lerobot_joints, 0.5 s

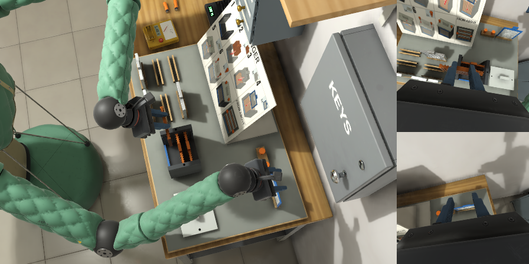R joints 51 27 -15 85 -147 85 5, 1027 -385 207, 69 9 -72, 13 -99 0, 43. L joints 97 10 -89 110 -121 102 101, 705 -173 255, 63 12 -77, 13 -99 -6, 27. Torso joints 662. Camera 796 -669 1499, 1 34 -94, 99 -11 -3
{"right_j1.pos": 51.2, "right_j2.pos": 26.9, "right_j3.pos": -14.9, "right_j4.pos": 85.3, "right_j5.pos": -147.2, "right_j6.pos": 84.6, "right_j7.pos": 5.3, "right_grip.pos": 39, "left_j1.pos": 97.4, "left_j2.pos": 10.3, "left_j3.pos": -89.2, "left_j4.pos": 109.6, "left_j5.pos": -120.9, "left_j6.pos": 102.5, "left_j7.pos": 101.2, "left_grip.pos": 25, "t1.pos": 661.8}

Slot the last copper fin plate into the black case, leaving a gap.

{"right_j1.pos": 51.2, "right_j2.pos": 26.8, "right_j3.pos": -15.0, "right_j4.pos": 85.4, "right_j5.pos": -147.3, "right_j6.pos": 84.7, "right_j7.pos": 5.4, "right_grip.pos": 39, "left_j1.pos": 96.6, "left_j2.pos": 4.4, "left_j3.pos": -90.0, "left_j4.pos": 103.7, "left_j5.pos": -122.0, "left_j6.pos": 102.2, "left_j7.pos": 100.9, "left_grip.pos": 18, "t1.pos": 661.9}
